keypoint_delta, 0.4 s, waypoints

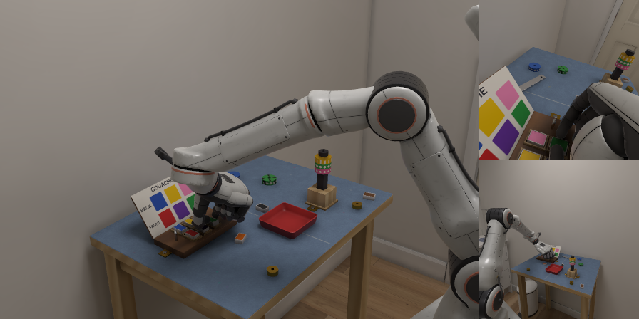R -90 713 1186, -24 94 25, 69 -1 72, 4, tips 25 46 155, 26 81 157, 9 63 95, -14 59 84, -31 57 76. Camera 739, -1 42 91, 100 3 0

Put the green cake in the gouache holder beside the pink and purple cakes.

R500497500498500496504500503t500499500i500501500m500500500r500500500l501500500
